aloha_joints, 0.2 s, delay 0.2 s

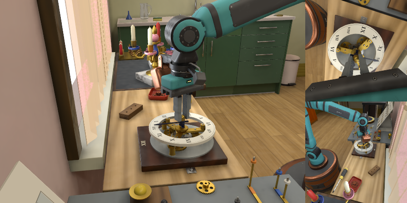R joints -24 5 104 0 70 66, 638 263 101, 1 0 -100, 66 75 1, 17. Camera 548 897 417, 24 -89 -39, -97 -25 -3
[-0.427, 0.090, 1.822, 0.001, 1.220, 1.150, 0.16]

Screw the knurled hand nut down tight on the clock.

[-0.429, 0.091, 1.821, -0.004, 1.224, 2.151, 0.00]
